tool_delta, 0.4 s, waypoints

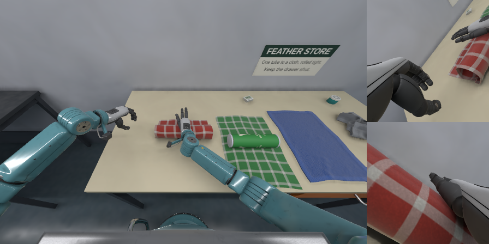R -5 555 450, -11 84 52, 6 -52 85, 29, tips 56 104 74, 27 143 97, 4 153 102. L -253 444 383, 11 97 24, -41 26 -87, 34, tips 15 -22 124, 21 -72 125, 4 -71 125. Base. Head 0 49. Camera 1372, 0 75 66, 100 0 0

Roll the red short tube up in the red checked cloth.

R500520513499500500501t500500500i500500500m500500500 L500500500500500500501t500500500i500500500m500501500
